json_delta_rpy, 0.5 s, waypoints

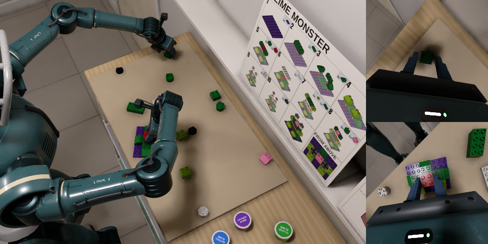R 434 -24 66, -36 21 -91, 49 87 1, 30. L 674 325 46, 37 20 -91, 48 -88 0, 44. Base. Camera 241 -759 1242, 23 51 -83, 89 -45 -4

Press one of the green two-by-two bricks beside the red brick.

{"right": {"position": {"x": -5.4, "y": 3.3, "z": -5.3}, "rotation": {"roll": 0.1, "pitch": 0.5, "yaw": 0.0}, "grip": 0.17}, "left": {"position": {"x": 0.8, "y": -0.6, "z": -12.3}, "rotation": {"roll": 0.0, "pitch": 0.0, "yaw": -0.1}, "grip": 0.18}, "base": {"forward": 0.4, "left": 0.5, "turn_left": 0.0}}
